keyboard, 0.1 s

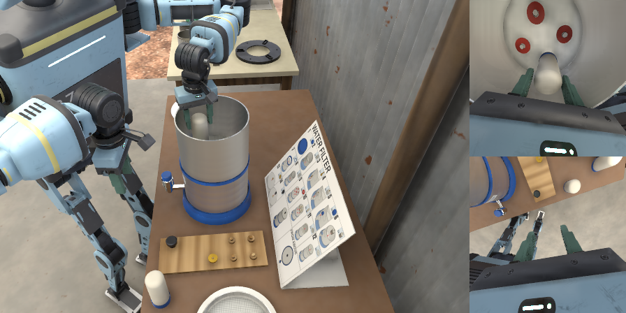R -261 603 553, 0 100 1, -3 1 -100, 50. L -112 659 831, 0 100 1, -93 1 -36, 55. Base. Camera 962, -1 69 72, 100 1 0

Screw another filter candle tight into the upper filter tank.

L> r12
